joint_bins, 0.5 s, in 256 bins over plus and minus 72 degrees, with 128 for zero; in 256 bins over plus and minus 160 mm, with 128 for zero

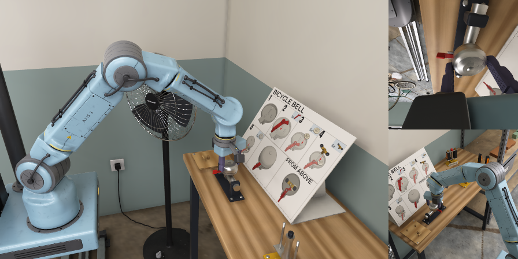R joints 22 36 24 94 -35 63 -119, 594 -60 87, 0 0 -100, 94 34 0, 56. Torso joints 476. Camera 281 -826 642, 24 86 -45, 96 -27 1

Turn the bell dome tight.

107 126 104 126 147 126 222 164 128
